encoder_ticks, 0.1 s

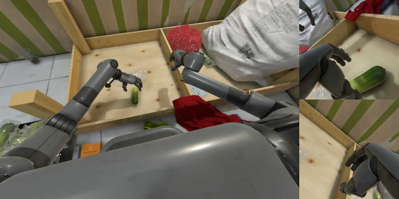R joints 8 58 -33 115 8 -49 60, 583 -274 239, 26 0 -97, 97 -1 26, 40, tips 17 18 123, 26 75 125, 6 75 124, -15 75 121. L joints 36 17 -37 71 75 -74 -66, 539 2 116, -7 -9 -99, 14 99 -10, 79, tips 16 1 123, 28 -94 125, 6 -95 125, -17 -96 121. Torso joints 29. Camera 112 -14 764, 45 -10 -89, -22 -97 0
2137,2712,1672,3353,2144,1487,2728,40,17,18,123,26,75,125,6,75,124,-15,75,121,2459,2247,1626,2854,2905,1211,1293,79,16,1,123,28,-94,125,6,-95,125,-17,-96,121,29

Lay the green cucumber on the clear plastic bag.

2137,2712,1672,3353,2144,1487,2728,40,17,18,123,26,75,125,6,75,124,-15,75,121,2456,2248,1625,2857,2903,1212,1295,79,16,2,123,28,-95,125,6,-95,125,-16,-95,121,29
